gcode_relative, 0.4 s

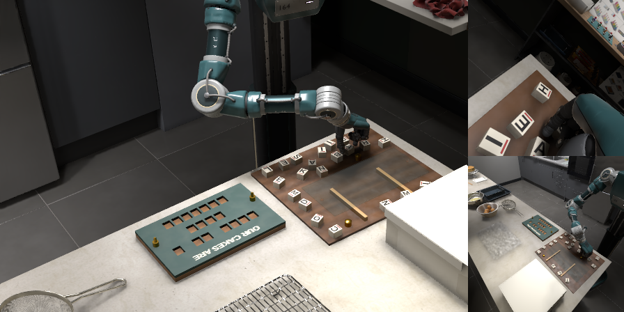R 341 80 33, 1 0 -100, -40 92 0, 23, tips 16 20 124, 15 73 125, 6 43 74, -10 40 66, -22 39 60. Base. Camera 1990 -693 1268, -80 21 -57, 30 95 -7

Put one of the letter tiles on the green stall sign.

G91 G1 X0.0 Y0.0 Z-1.3 A0.0 B0.0 C0.0 S14.8
M100 (thumb) 0.3 5.5 -0.1
M100 (index) 0.3 -5.2 -0.4
